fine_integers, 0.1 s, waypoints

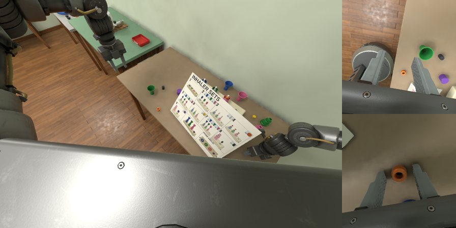R 268 -436 858, 0 0 -100, 26 -97 0, 45. L 610 330 1111, 0 0 -100, 71 -71 0, 45. Camera 115 6 1540, 47 4 -88, 9 -100 0
26788,-43566,85770,31145,4074,-21,4495,60988,33037,111114,29012,12024,30,4490

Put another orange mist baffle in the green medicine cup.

26747,-43564,85799,31126,4204,39,4495,60963,33035,111137,28973,12109,34,4490
